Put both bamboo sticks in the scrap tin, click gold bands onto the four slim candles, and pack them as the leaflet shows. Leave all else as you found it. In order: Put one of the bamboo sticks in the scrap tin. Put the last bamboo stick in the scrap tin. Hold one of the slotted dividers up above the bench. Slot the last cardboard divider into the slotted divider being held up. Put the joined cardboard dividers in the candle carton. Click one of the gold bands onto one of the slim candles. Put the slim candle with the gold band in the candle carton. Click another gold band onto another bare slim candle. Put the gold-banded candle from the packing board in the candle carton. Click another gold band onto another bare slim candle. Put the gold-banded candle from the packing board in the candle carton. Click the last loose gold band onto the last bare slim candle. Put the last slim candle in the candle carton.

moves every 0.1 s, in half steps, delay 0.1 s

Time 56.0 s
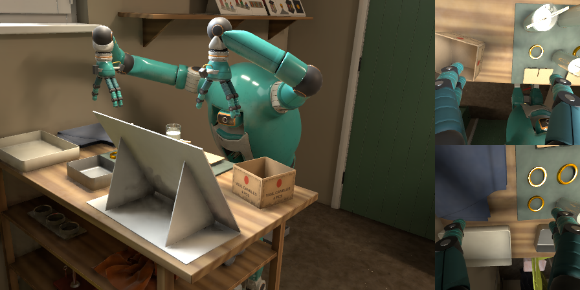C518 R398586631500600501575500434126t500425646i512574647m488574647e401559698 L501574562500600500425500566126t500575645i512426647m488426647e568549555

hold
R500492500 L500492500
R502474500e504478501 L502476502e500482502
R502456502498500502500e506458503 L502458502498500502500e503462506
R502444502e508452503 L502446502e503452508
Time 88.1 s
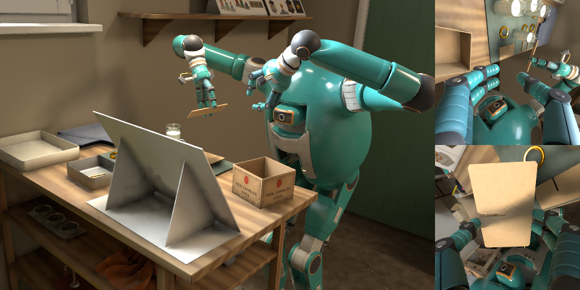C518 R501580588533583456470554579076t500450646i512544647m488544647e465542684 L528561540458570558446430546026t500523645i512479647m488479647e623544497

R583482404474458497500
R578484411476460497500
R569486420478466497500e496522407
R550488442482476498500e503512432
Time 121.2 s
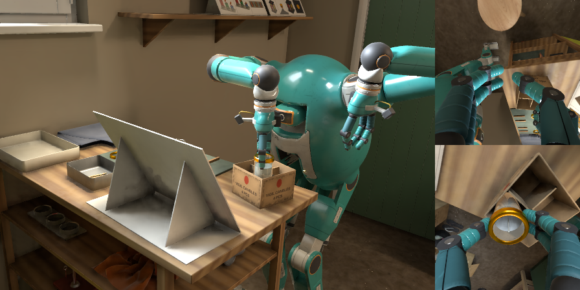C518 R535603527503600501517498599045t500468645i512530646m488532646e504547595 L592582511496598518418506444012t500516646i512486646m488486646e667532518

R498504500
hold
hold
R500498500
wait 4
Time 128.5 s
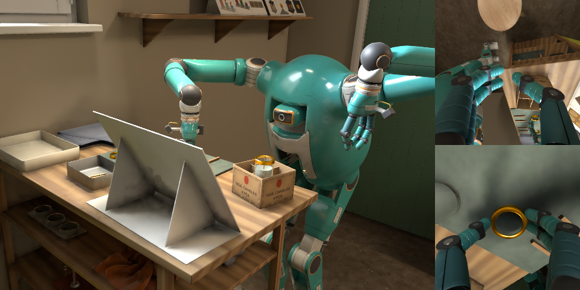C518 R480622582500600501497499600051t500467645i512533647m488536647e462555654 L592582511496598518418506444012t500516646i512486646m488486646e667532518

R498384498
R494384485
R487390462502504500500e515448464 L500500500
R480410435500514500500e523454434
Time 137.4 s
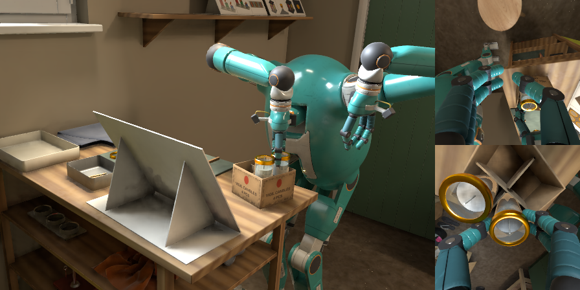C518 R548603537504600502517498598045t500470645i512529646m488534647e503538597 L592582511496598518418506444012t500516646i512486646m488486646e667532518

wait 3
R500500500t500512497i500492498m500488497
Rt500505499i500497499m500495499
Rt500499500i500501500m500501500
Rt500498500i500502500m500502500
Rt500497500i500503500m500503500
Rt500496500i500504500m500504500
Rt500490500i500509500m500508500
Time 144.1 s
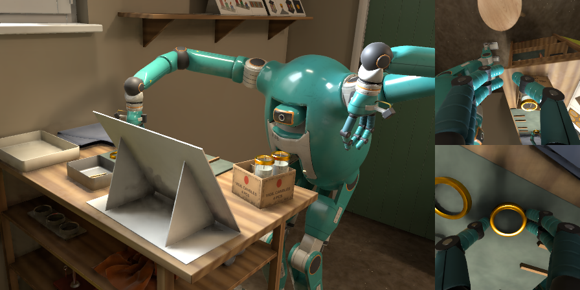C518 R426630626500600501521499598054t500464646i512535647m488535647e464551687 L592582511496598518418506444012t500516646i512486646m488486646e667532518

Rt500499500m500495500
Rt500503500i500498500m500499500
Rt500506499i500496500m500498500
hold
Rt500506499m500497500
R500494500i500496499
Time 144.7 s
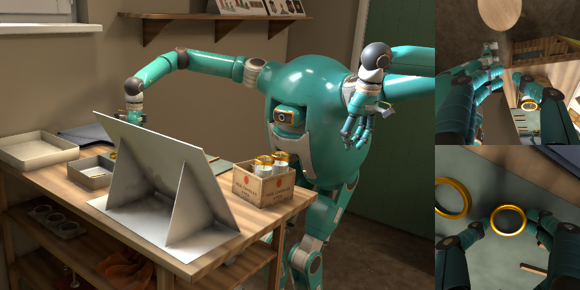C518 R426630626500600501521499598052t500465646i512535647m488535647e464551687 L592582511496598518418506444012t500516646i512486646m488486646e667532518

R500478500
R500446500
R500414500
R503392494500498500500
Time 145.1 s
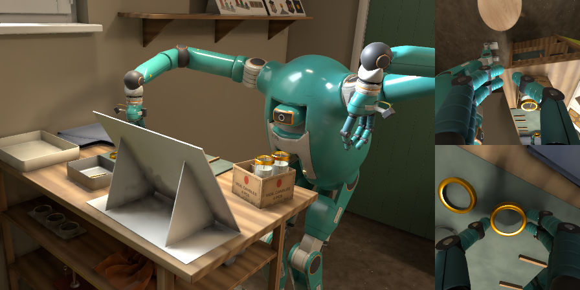C518 R426619626500600501521499598052t500465646i512535646m488535647e465547688 L592582511496598518418506444012t500516646i512486646m488486646e667532518

R506380485e509460493
R515386462500498500500e501462474
R525402433e495470449
R534430410500498498500e491476428
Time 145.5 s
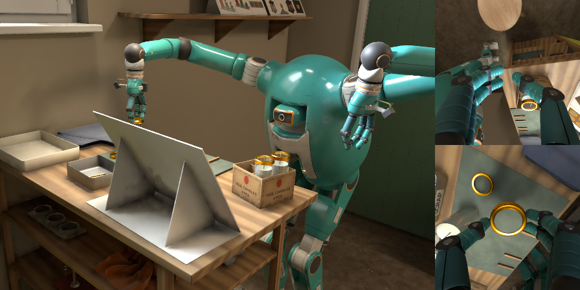C518 R429594618500600500520500598052t500465646i512535646m488535647e465539683 L592582511496598517418506444012t500516646i512486646m488486646e667532518

R540458392500496498500e489486412
R544482383
R544500379
R544504383500498502500
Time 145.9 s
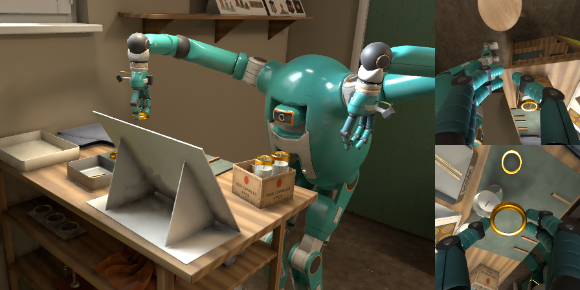C518 R438589593500600501518499598052t500465646i512535646m488535647e464538663 L592582511496598518418506444012t500516646i512486646m488486646e667532518

R543506391
R536504410
R524504439
R510502467
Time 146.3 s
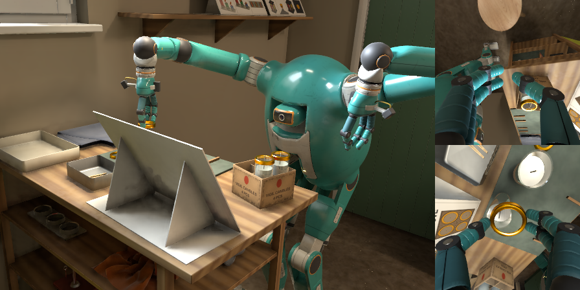C518 R445590574500600501517499598052t500465646i512535646m488535647e466539645 L592582511496598518418506444012t500516646i512486646m488486646e667532518

hold
R500500498
hold
hold
R498514500
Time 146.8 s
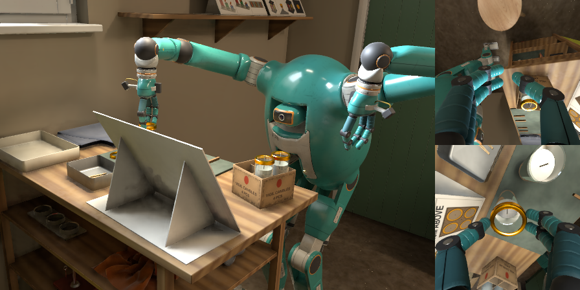C518 R446590572499600501517500598052t500465646i512535646m488535647e467539643 L592582511496598518418506444012t500516646i512486646m488486646e667532518

R498526498
R498528498
R498522500
R500518500
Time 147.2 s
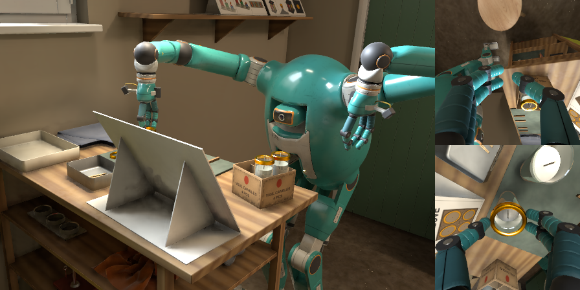C518 R445595572500600500517500598052t500465646i512535646m488535647e466541643 L592582511496598518418506444012t500516646i512486646m488486646e667532518

R500514500
R500512500
R500512500
R500514500
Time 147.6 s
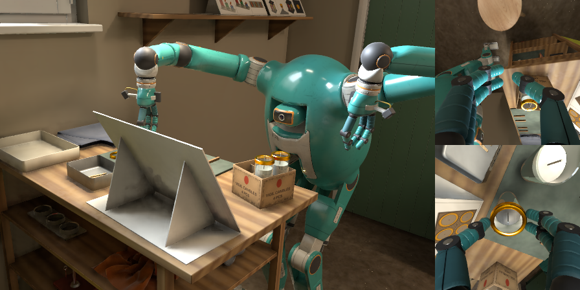C518 R445598572500600500517500598052t500465646i512535646m488535647e466543644 L592582511496598518418506444012t500516646i512486646m488486646e667532518

R500518500
R500520500
R498520502
R498516502
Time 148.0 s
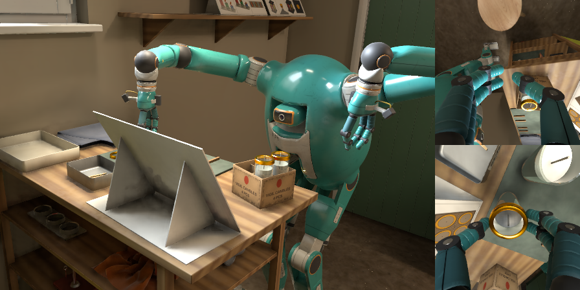C518 R446601572499600500517500598052t500466646i512535646m488535647e465544644 L592582511496598518418506444012t500516646i512486646m488486646e667532518

hold
Ri500496500m500496499
hold
Rt500505499i500495500m500495499
Rt500511498i500492499m500492498
Rt500516496i500488498m500488497
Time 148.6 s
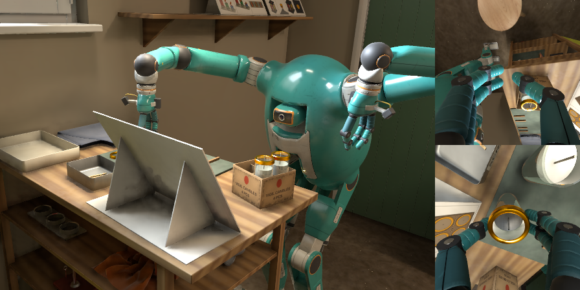C518 R445602572499600501517500598047t500468645i512532646m488532646e465545644 L592582511496598518418506444012t500516646i512486646m488486646e667532518

hold
R500496500t500515496i500487498m500487498
R500490498
R500480498
R502464500
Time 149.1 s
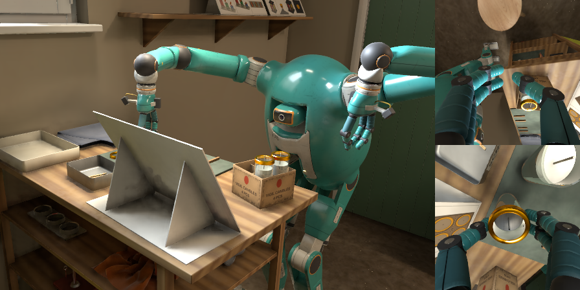C518 R445601572500600501517499598046t500469645i512532647m488532646e465544644 L592582511496598518418506444012t500516646i512486646m488486646e667532518

R506450499
R527442491e509468491
R553444479e514464488
R585456469500498498500e515470480
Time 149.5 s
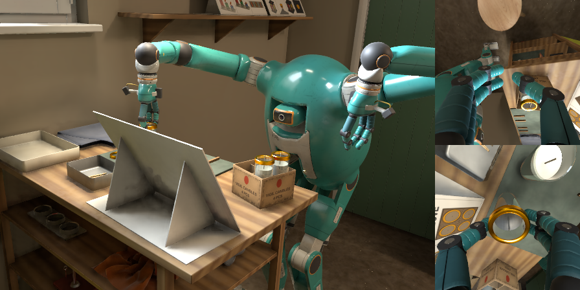C518 R449591570499600500517500598046t500469645i512532647m488532647e467538642 L592582511496598518418506444012t500516646i512486646m488486646e667532518

R608468460e518474472
R619472455e521480460
R617472457e524482457
R617472457e531476452
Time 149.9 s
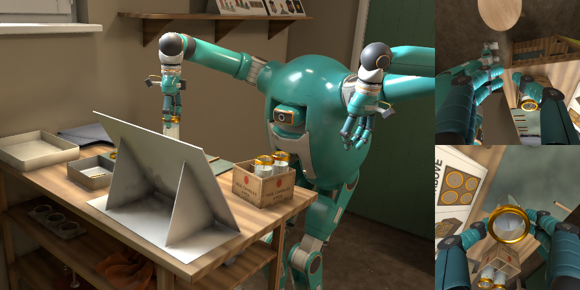C518 R472584562500600500517500599046t500469645i512532647m488532647e472533635 L592582511496598518418506444012t500516646i512486646m488486646e667532518

R617474457
R619470455
R619474457
R617474457
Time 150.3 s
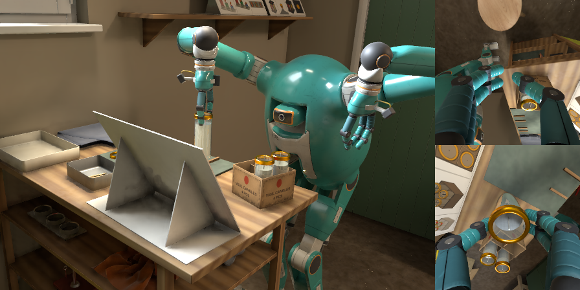C518 R498578552500600501517499599046t500469645i512532647m488532647e481528622 L592582511496598518418506444012t500516646i512486646m488486646e667532518

R614474458498500500500
R606478461
R587488469
R555508479
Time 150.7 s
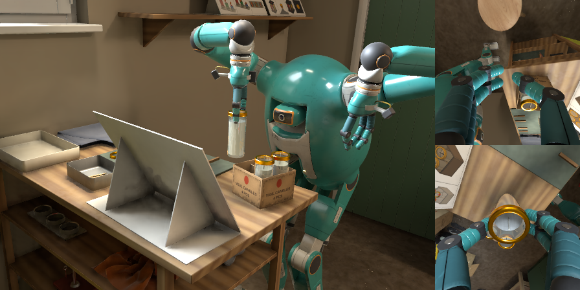C518 R521574543500600500517500599046t500469645i512532647m488532647e493525610 L592582511496598518418506444012t500516646i512486646m488486646e667532518

R523522491
R504518499
hold
hold
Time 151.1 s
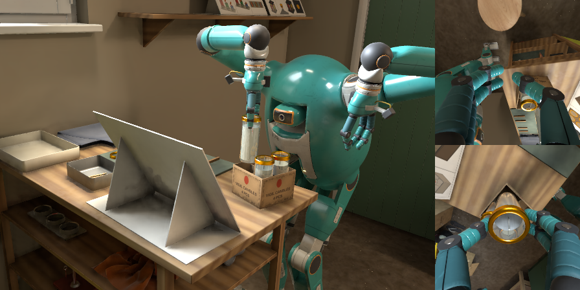C518 R526577541500600500517500599046t500469645i512532647m488532647e494526608 L592582511496598518418506444012t500516646i512486646m488486646e667532518

hold
R500498500
hold
hold
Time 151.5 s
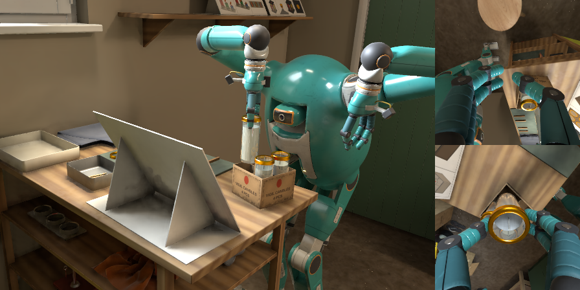C518 R527577541500600500517500599046t500469645i512532647m488532647e494526608 L592582511496598518418506444012t500516646i512486646m488486646e667532518

R501506496502500500500
R499516494506502499500
R499524496
R500524498
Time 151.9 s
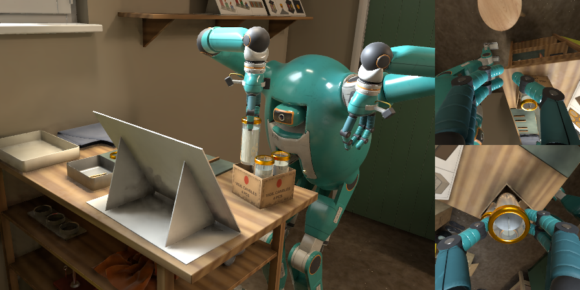C518 R527580540501600503517497598046t500469645i512532647m488532647e495528607 L592582511496598518418506444012t500516646i512486646m488486646e667532518

R500524500
R500526500
R500542500
R502558500
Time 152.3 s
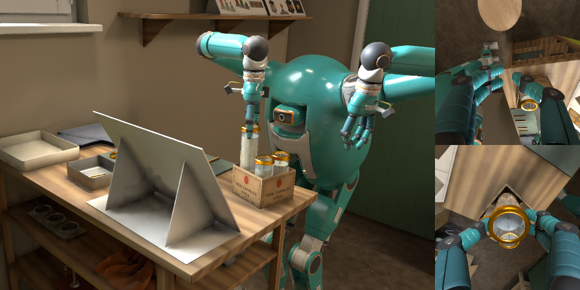C518 R526586540500600502517498598046t500469645i512532647m488532647e494532606 L592582511496598518418506444012t500516646i512486646m488486646e667532518

R500566500
R500562500
R500548500
R500532500
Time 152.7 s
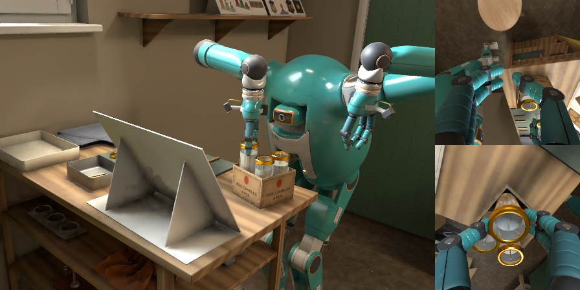C518 R526600540500600503517497598046t500469645i512532647m488532647e492539605 L592582511496598518418506444012t500516646i512486646m488486646e667532518

R502518500
R502512500
R500504500
hold
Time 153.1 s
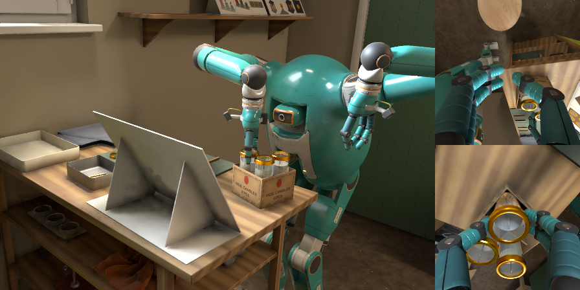C518 R527604540500600502517498598045t500469645i512532647m488532647e492540605 L592582511496598518418506444012t500516646i512486646m488486646e667532518

hold
R498504502t500507499i500494499m500493499
Rt500500501i500500501m500500501
Rt500499500i500502500m500502500
R500502500t500498500i500503500m500503500
Rt500497499i500504499m500504499
Rt500492500i500507500m500507500
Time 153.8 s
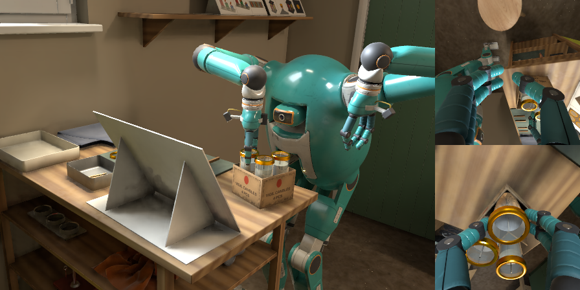C518 R527604540500600503517497598051t500466646i512534647m488534647e492540605 L592582511496598518418506444012t500516646i512486646m488486646e667532518

Ri500506500m500506500
hold
R498496500
R498484500
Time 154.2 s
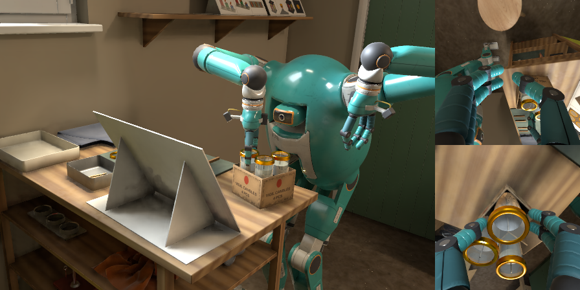C518 R527604540500600502517497598064t500459646i512540647m488540647e492540605 L592582511496598518418506444012t500516646i512486646m488486646e667532518

R498466502t500498500i500502500m500502500e503476504
R489444509
R469428518
R439442538
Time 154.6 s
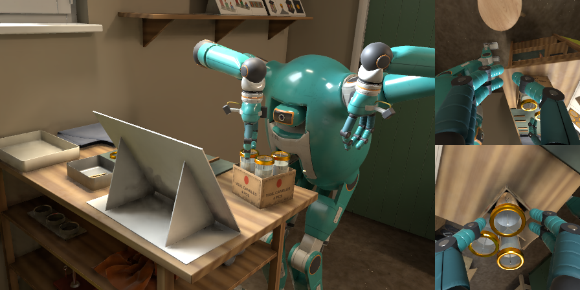C518 R525595541500600502517498598067t500457646i512541647m488542647e490534608 L592582511496598518418506444012t500516646i512486646m488486646e667532518

R410466555
R395482563500502500500
R393484563
R393486565
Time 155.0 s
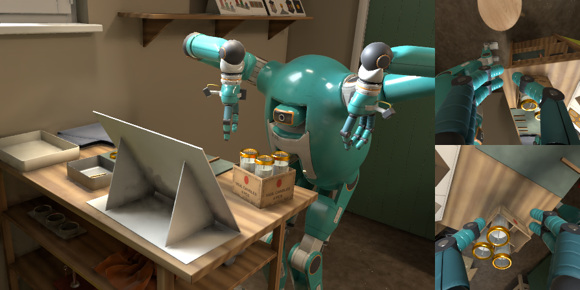C518 R505587553500600502518498598067t500457646i512542647m488542647e477532625 L592582511496598518418506444012t500516646i512486646m488486646e667532518

R395488565
R393488563e466496578
R393490563
R393488565500502502500
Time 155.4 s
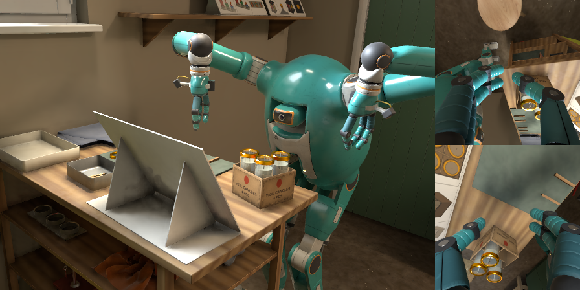C518 R482584567501600502518498598067t500457646i512542647m488542647e469532642 L592582511495598518418506444012t500516646i512486646m488486646e667532518

R393488565
R393486563
R393488563
R395488563
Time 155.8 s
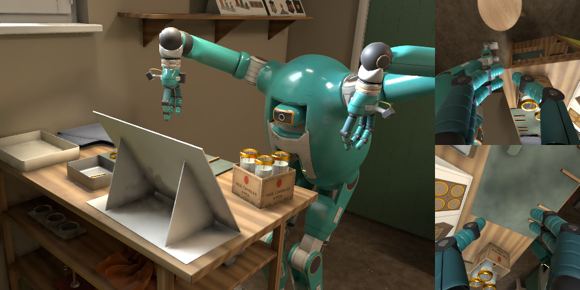C518 R459582581500600501519499598067t500457646i512542647m488542647e466533656 L592582511496598518418506444012t500516646i512486646m488486646e667532518

R395488563
R395490563500502500500
R393494565e501498520
R393508563e498506514
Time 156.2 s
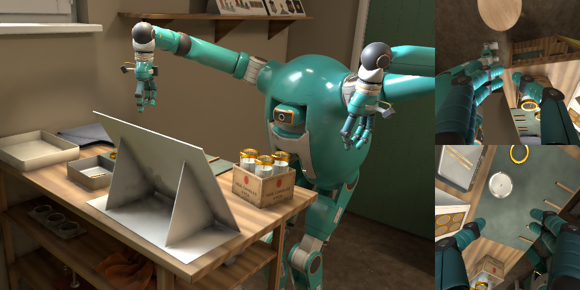C518 R435580595501600501520499598067t500457646i512542647m488542647e465534662 L592582511496598518418506444012t500516646i512486646m488486646e667532518

R400528557e493518505
R417564548500502502500
R437592536
R461610523
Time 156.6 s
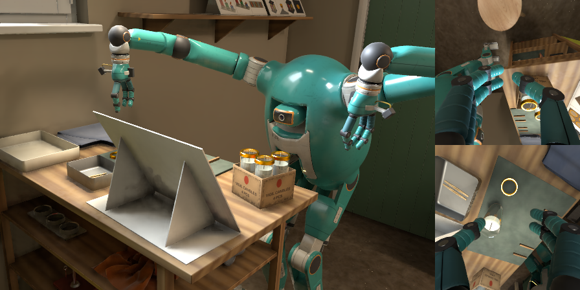C518 R416589607501600501521499598067t500457646i512542647m488542647e463541663 L592582511496598518418506444012t500516646i512486646m488486646e667532518

R481618510
R494616501500502502500
R500604500
R500576500
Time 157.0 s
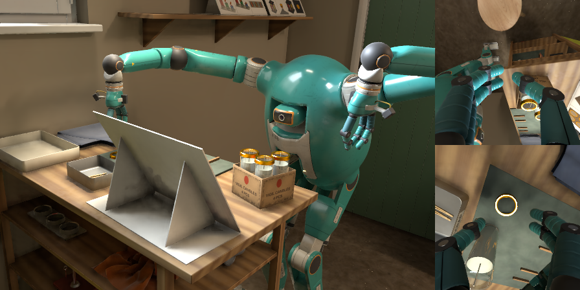C518 R412614609500600501521499598067t500457646i512542647m488542647e461551665 L592582511496598518418506444012t500516646i512486646m488486646e667532518

R500546498
R500520498
hold
hold
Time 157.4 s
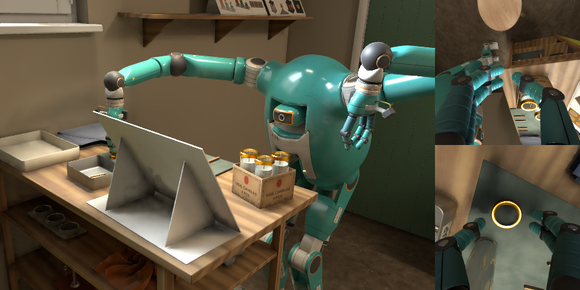C518 R412623609500600501522499598067t500457646i512542647m488542647e461554664 L592582511496598518418506444012t500516646i512486646m488486646e667532518

hold
R500510500
R500522498
R500530498
R500528498
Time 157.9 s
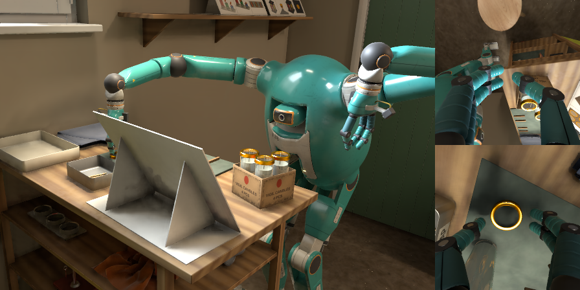C518 R412626609500600501522499598067t500457646i512542647m488542647e461556664 L592582511496598518418506444012t500516646i512486646m488486646e667532518

R502522500
R500512500
hold
R500502500
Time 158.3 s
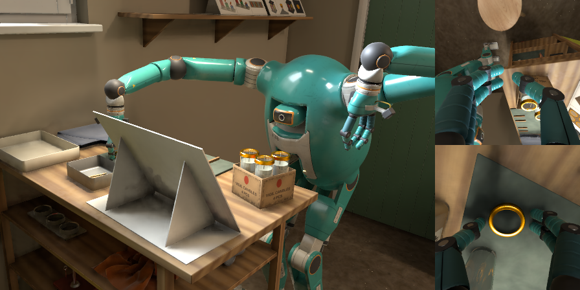C518 R412630609500600501522499598067t500457646i512542647m488542647e461558664 L592582511496598518418506444012t500516646i512486646m488486646e667532518

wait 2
Rt500505500i500495500m500495500
hold
Rt500505500i500495500
Rt500505500i500495500m500495500
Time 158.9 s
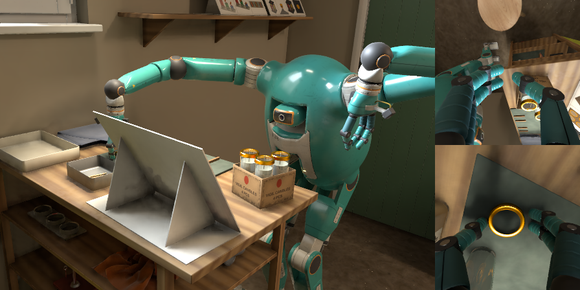C518 R412630609500600501522499598060t500461646i512538647m488539647e461558664 L592582511496598518418506444012t500516646i512486646m488486646e667532518

Rt500505500i500495500m500495500
Rt500505500i500495500m500495500
Rt500505500i500495500m500495500
Rt500500499i500495500m500499500
Rt500503500i500498500m500498500
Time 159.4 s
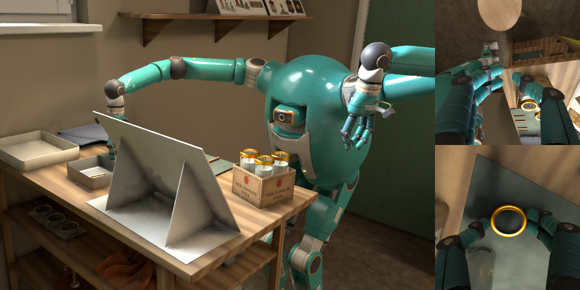C518 R412630609500600501522499598053t500465645i512534647m488537647e461558664 L592582511496598518418506444012t500516646i512486646m488486646e667532518

Rt500505499i500497499m500496499
Rt500506499
hold
R500502500
R500494500m500496500
R500482500
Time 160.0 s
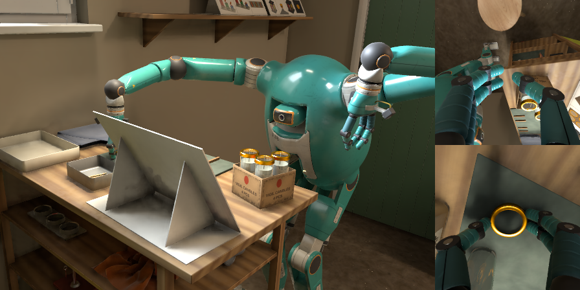C518 R412630609500600501522499598052t500466645i512534646m488536646e461558664 L592582511496598518418506444012t500516646i512486646m488486646e667532518

R500456500
R500428500
R502406498500498500500
R504392497
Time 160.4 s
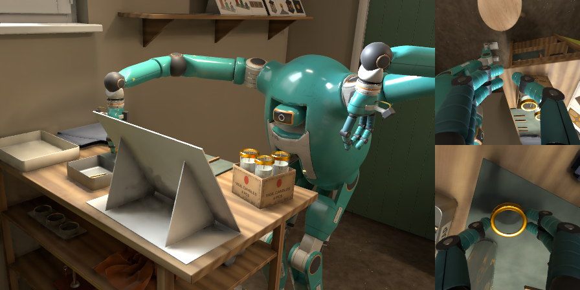C518 R412618609500600501521499598052t500466645i512534646m488536647e461551665 L592582511496598518418506444012t500516646i512486646m488486646e667532518

R514390488500498500500e509446495
R525394477500496500500
R541406463
R558426445500498498500
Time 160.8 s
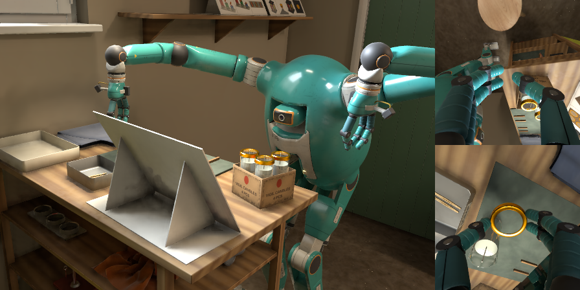C518 R416595605499600500519500598052t500466645i512534646m488536647e463541663 L592582511496598518418506444012t500516646i512486646m488486646e667532518

R562454440
R556484445500498500500
R539508461500498500500
R521522479
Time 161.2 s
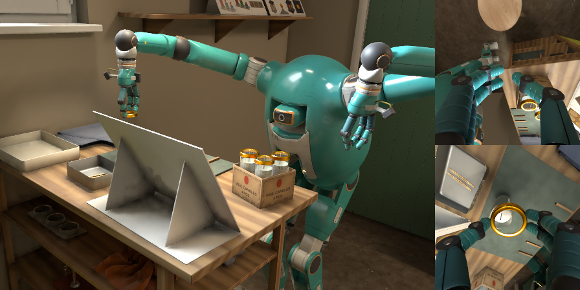C518 R428587593499600500518500598052t500466645i512534646m488536647e464538658 L592582511496598518418506444012t500516646i512486646m488486646e667532518

R507522493
hold
hold
hold
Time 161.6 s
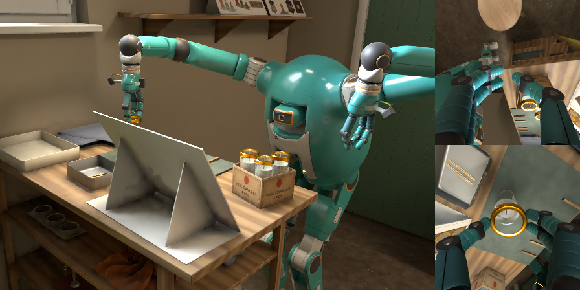C518 R430590592500600500518500598052t500466645i512534646m488536647e464539658 L592582511496598518418506444012t500516646i512486646m488486646e667532518

R496514497
R493526495
R495528495
R496522497
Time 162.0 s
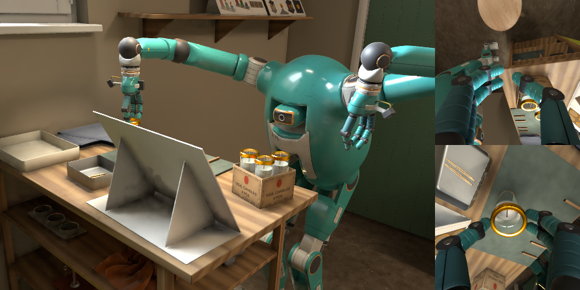C518 R429594591500600500518500598052t500466645i512534646m488536647e463541657 L592582511496598518418506444012t500516646i512486646m488486646e667532518

R500518500
R500514500
R500512500
R500512500
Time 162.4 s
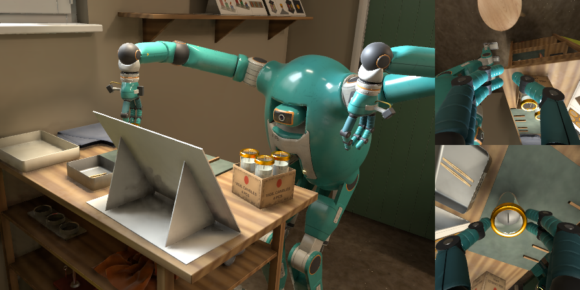C518 R429597591500600500518500598052t500466645i512534646m488536647e463543657 L592582511496598518418506444012t500516646i512486646m488486646e667532518

R500514500
R500516500
R500520502
R500522502
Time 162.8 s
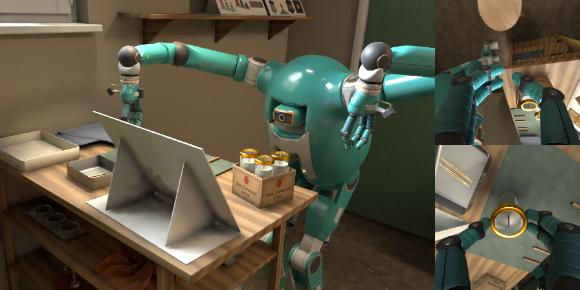C518 R429600591500600500518500598052t500466645i512534646m488536646e463544658 L592582511496598518418506444012t500516646i512486646m488486646e667532518

R500516500
hold
Rt500504500i500497500m500496500
hold
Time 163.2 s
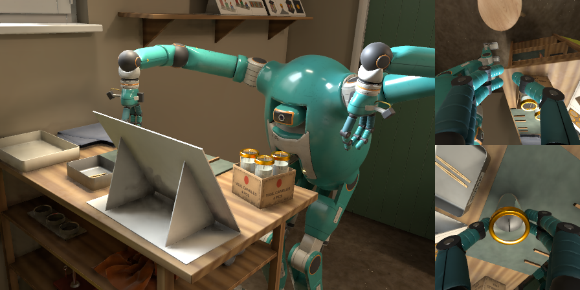C518 R429602591500600500518500598048t500468645i512532646m488534647e463545658 L592582511496598518418506444012t500516646i512486646m488486646e667532518

Rt500505499i500496500m500495499
Rt500510498i500492499m500492499
Rt500515496i500489498m500488498
Rt500515496
R500498500t500516496i500488498m500487498
R500492500
R500482500
